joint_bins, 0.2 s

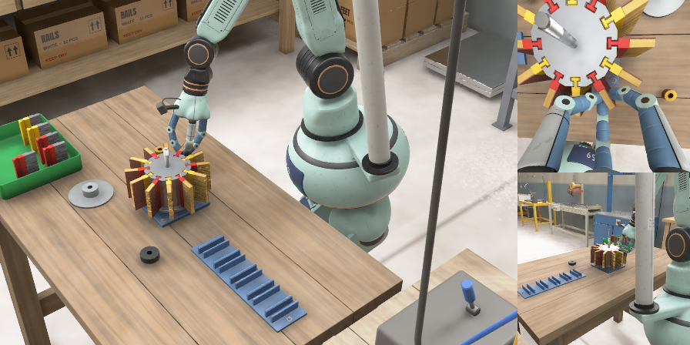R joints -2 -2 138 27 21 74, 335 55 105, 24 18 -96, -9 -98 -20, 6, tips 0 -10 145, 16 8 146, -6 1 145. Torso joints 203. Base. Camera 528 1509 1120, -20 -78 -60, -97 25 0

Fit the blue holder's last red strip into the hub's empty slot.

128 126 128 126 130 130 21 128 117 131 138 134 132 114 136 132 128 128 128 128
